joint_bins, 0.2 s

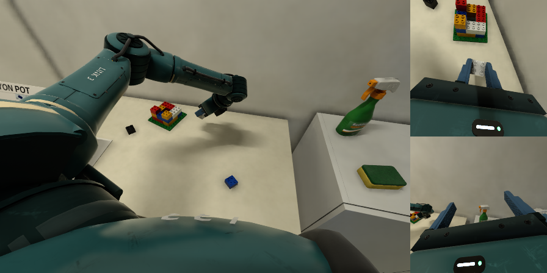R joints 49 63 -4 132 -113 61 11, 456 -237 1280, 89 45 -7, 45 -84 30, 110. L joints 87 33 -114 76 62 -92 -49, 546 353 844, 7 66 -75, 99 -14 -3, 30. Torso joints 374. Base. Head 33 48. Camera 96 43 1301, 56 37 -74, 55 -84 0

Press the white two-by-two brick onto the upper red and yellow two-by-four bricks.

128 128 128 128 128 128 128 255 128 141 129 116 125 135 114 0 128 128 128 128 128 128
